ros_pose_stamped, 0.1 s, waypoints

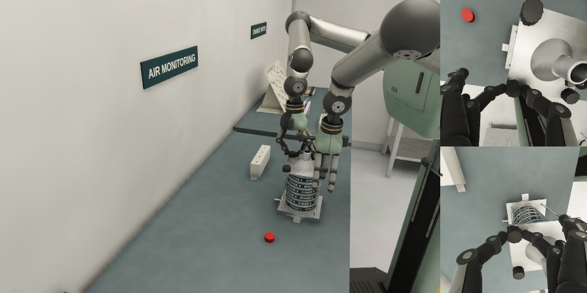R 440 -75 192, -3 8 -100, -91 40 6, 20, tips 0 -18 144, 23 78 145, 0 19 148, -23 78 145. L 381 68 191, 2 -8 -100, -27 -96 7, 20, tips 0 20 145, 23 -78 145, 0 -18 146, -23 -81 144. Base. Camera 721 896 681, -2 -90 -43, -100 3 -1
right_pose: {position: {x: 0.4403, y: -0.0754, z: 0.1920}, orientation: {x: -0.544, y: 0.838, z: 0.040, w: 0.010}}
right_gripper: {position: 0.0197}
right_thumb: {thumb_x: 0.0000, thumb_y: -0.0183, thumb_z: 0.1443}
right_index: {index_x: 0.0230, index_y: 0.0777, index_z: 0.1452}
right_middle: {middle_x: 0.0000, middle_y: 0.0191, middle_z: 0.1476}
right_ring: {ring_x: -0.0230, ring_y: 0.0775, ring_z: 0.1454}
left_pose: {position: {x: 0.3813, y: 0.0681, z: 0.1905}, orientation: {x: 0.990, y: -0.134, z: 0.015, w: 0.039}}
left_gripper: {position: 0.0200}
left_thumb: {thumb_x: 0.0000, thumb_y: 0.0197, thumb_z: 0.1448}
left_index: {index_x: 0.0230, index_y: -0.0777, index_z: 0.1453}
left_middle: {middle_x: 0.0000, middle_y: -0.0180, middle_z: 0.1462}
left_ring: {ring_x: -0.0230, ring_y: -0.0808, ring_z: 0.1442}
base: {forward: 0.0000, left: 0.0000, turn_left: 0.000}

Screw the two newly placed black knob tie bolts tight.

right_pose: {position: {x: 0.4400, y: -0.0758, z: 0.1920}, orientation: {x: -0.629, y: 0.776, z: 0.042, w: 0.014}}
right_gripper: {position: 0.0207}
right_thumb: {thumb_x: 0.0000, thumb_y: -0.0191, thumb_z: 0.1442}
right_index: {index_x: 0.0230, index_y: 0.0786, index_z: 0.1451}
right_middle: {middle_x: 0.0000, middle_y: 0.0197, middle_z: 0.1473}
right_ring: {ring_x: -0.0230, ring_y: 0.0774, ring_z: 0.1454}
left_pose: {position: {x: 0.3812, y: 0.0661, z: 0.1905}, orientation: {x: 0.999, y: -0.025, z: 0.013, w: 0.043}}
left_gripper: {position: 0.0208}
left_thumb: {thumb_x: 0.0000, thumb_y: 0.0205, thumb_z: 0.1447}
left_index: {index_x: 0.0230, index_y: -0.0771, index_z: 0.1452}
left_middle: {middle_x: 0.0000, middle_y: -0.0190, middle_z: 0.1461}
left_ring: {ring_x: -0.0230, ring_y: -0.0816, ring_z: 0.1442}
base: {forward: -0.0001, left: 0.0002, turn_left: 0.001}
